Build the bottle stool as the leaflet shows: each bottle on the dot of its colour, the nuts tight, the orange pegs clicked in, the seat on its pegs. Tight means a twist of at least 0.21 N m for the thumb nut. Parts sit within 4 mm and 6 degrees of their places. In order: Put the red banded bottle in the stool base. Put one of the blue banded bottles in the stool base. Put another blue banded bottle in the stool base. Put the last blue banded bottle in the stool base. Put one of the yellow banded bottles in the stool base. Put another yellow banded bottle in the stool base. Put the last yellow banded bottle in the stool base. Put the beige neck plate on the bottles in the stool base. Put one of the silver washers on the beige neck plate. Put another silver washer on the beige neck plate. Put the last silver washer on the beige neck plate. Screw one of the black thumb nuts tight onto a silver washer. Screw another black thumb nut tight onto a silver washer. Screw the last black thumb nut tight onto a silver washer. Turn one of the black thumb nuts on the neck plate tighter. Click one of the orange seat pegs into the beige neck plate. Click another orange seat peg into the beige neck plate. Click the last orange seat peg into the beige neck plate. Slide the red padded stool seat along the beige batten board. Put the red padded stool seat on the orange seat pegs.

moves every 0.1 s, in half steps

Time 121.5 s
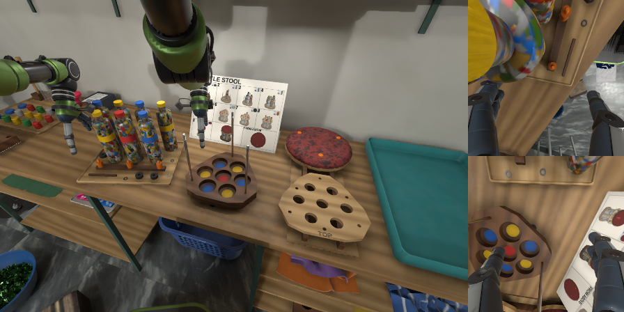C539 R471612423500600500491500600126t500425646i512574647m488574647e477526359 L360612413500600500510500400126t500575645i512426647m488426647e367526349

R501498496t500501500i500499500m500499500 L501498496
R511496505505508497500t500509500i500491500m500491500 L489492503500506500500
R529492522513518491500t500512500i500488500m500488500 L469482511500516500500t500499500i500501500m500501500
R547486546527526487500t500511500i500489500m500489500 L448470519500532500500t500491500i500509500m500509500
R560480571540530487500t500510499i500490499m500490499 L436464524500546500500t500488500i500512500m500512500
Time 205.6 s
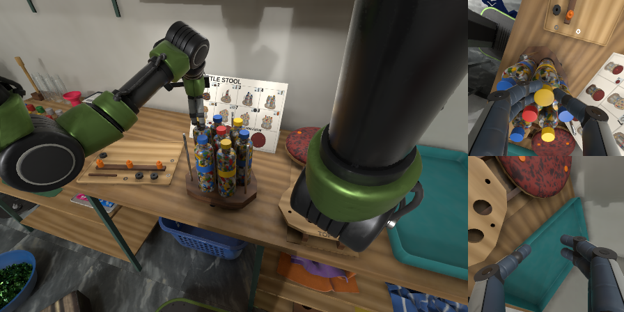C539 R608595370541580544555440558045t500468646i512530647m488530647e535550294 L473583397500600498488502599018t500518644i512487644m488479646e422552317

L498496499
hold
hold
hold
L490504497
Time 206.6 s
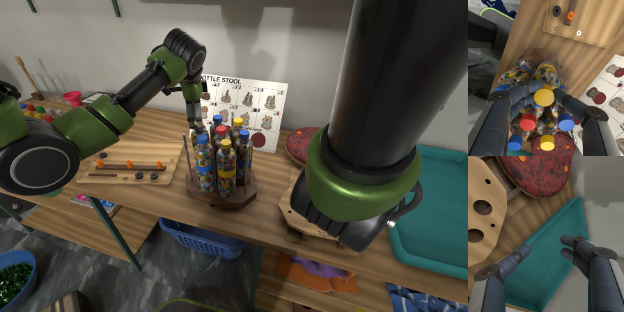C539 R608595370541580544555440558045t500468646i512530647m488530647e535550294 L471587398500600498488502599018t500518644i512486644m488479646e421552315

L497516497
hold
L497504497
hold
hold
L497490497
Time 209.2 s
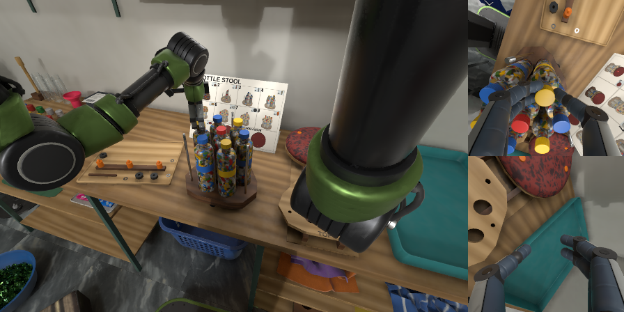C539 R608595370541580544555440558045t500468646i512530647m488530647e535550294 L472588401501600499488501599018t500519645i512488644m488480646e422551317

L497478497
L497466497
L499462497
L499472497
hold
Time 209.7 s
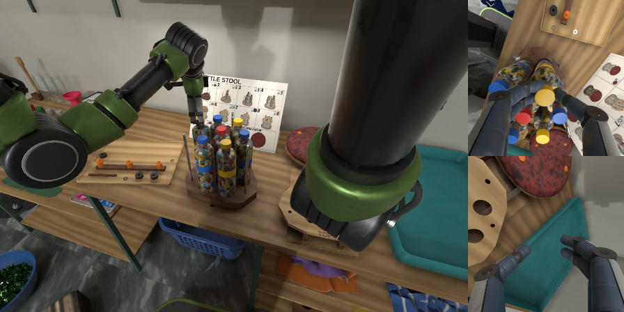C539 R608595370541580544555440558045t500468646i512530647m488530647e535550294 L472583400500600498488502599018t500519645i512488644m488480646e423551318

hold
hold
hold
L494502492
L492510485
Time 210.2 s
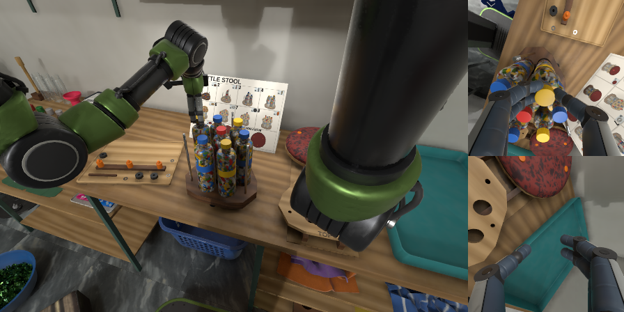C539 R608595370541580544555440558045t500468646i512530647m488530647e535550294 L472583400500600498488502599018t500519645i512488644m488480646e423551318

L494518486
L497524491
L497526495
L499524497
L499516497
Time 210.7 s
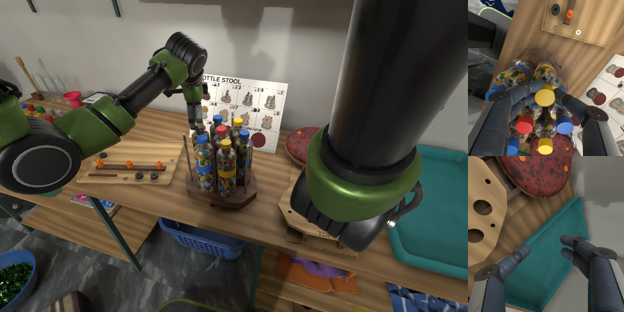C539 R608595370541580544555440558045t500468646i512530647m488530647e535550294 L471588399500600499488501599018t500519645i512487644m488480646e421552316

hold
L497504497498500499500
hold
hold
L496490499
L496476499
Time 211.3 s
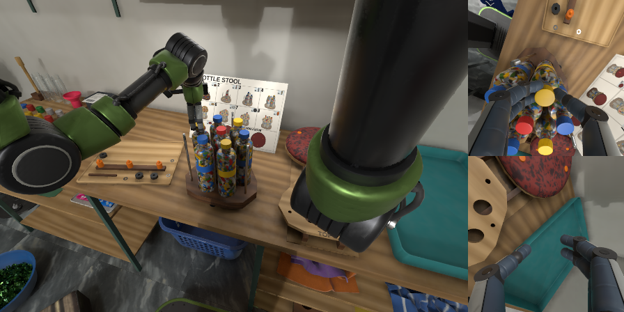C539 R608595370541580544555440558045t500468646i512530647m488530647e535550294 L471588399500600498488502599018t500519645i512487644m488480646e421552316

L498464499
L499462497
L497472497
L497484497
hold
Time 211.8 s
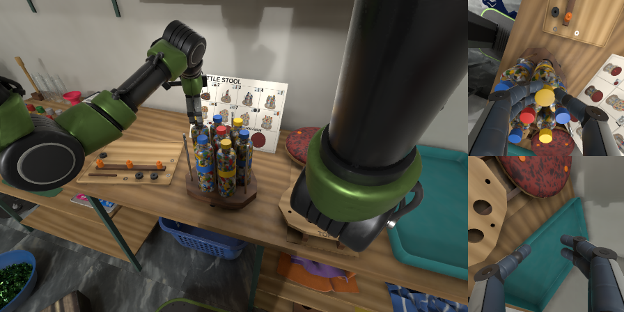C539 R608595370541580544555440558045t500468646i512530647m488530647e535550294 L471583399501600498488502599018t500519645i512487644m488480646e422552317

hold
hold
L503506503
L506512506
L506520506
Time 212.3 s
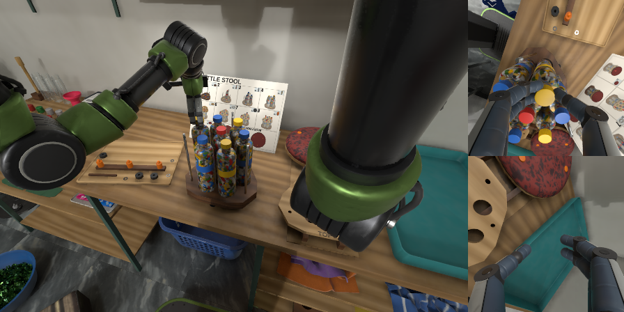C539 R608595370541580544555440558045t500468646i512530647m488530647e535550294 L472583399500600498488502599018t500519645i512487644m488480646e422551317

L504524501
L500526500
L499524497
L497516497
hold
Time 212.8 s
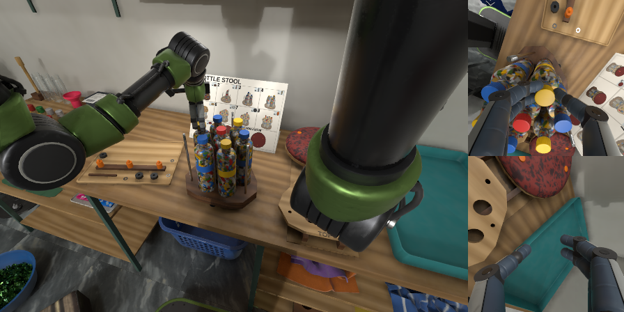C539 R608595370541580544555440558045t500468646i512530647m488530647e535550294 L472588400500600498488502599018t500519645i512487644m488480646e422551317

hold
hold
hold
L498492499
L496478499
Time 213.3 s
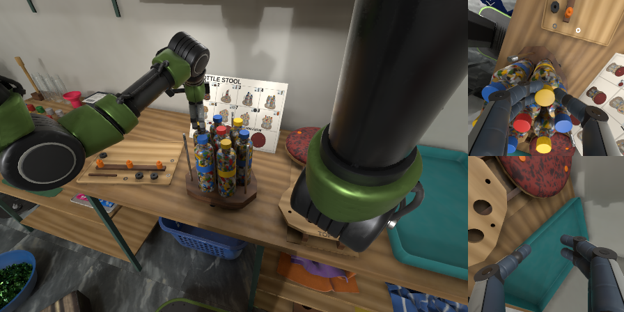C539 R608595370541580544555440558045t500468646i512530647m488530647e535550294 L472588400500600498488502599018t500519645i512488644m488480646e422552317

L498466499
L499460497
L497470495
hold
hold
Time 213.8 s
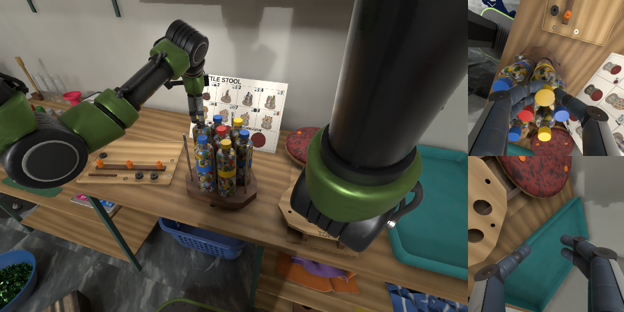C539 R608595370541580544555440558045t500468646i512530647m488530647e535550294 L472582400501600498488502599018t500519645i512488644m488480646e423551318

hold
hold
L490504499
L482510499
L480518498
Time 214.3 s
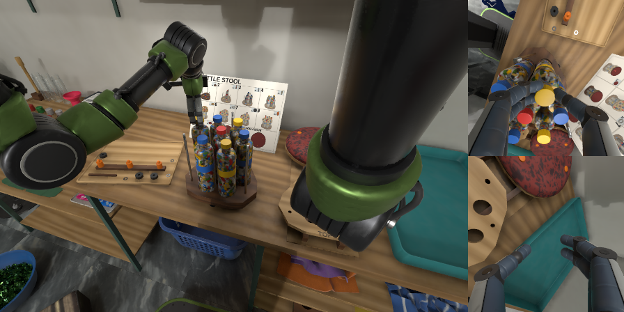C539 R608595370541580544555440558045t500468646i512530647m488530647e535550294 L471584400501600498488502599018t500519645i512488644m488480646e422551318

L486524498
L494528498
L498526499
L498518499
hold
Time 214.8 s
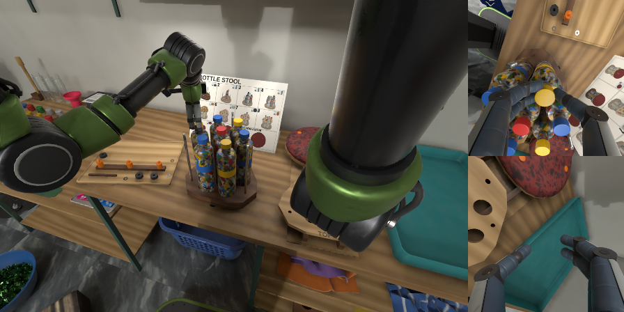C539 R608595370541580544555440558045t500468646i512530647m488530647e535550294 L470588400501600498488502599018t500519645i512487644m488480646e421552316

Lt500471485i500515493m500531484
hold
hold
R498498499502484501500t500503500i500498500m500498500 L501504490t500485494i500508497m500517494
R499496497504468501500t500514496i500489498m500489498 L505500483t500501500i500501500m500501500
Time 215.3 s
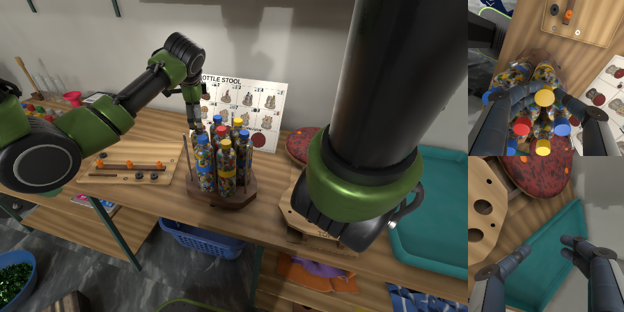C539 R608595370539580546552440560043t500469646i512530647m488530647e535550294 L470588399501600498488502599019t500519645i512487644m488479646e421552316

R499496496505452504500t500504499i500497499m500497499 L503480482t500502500i500499500m500499500
R498494493505444504500t500516495i500487497m500487497 L502458486
R498494493505438504500t500496502i500502501m500502501 L511444485499496497500t500501500i500498500m500499500
R498492493506436502500 L522444475497490495500t500503500i500495500m500498500
R497492495508436502500 L545456457495480490500t500506500i500490501m500496500
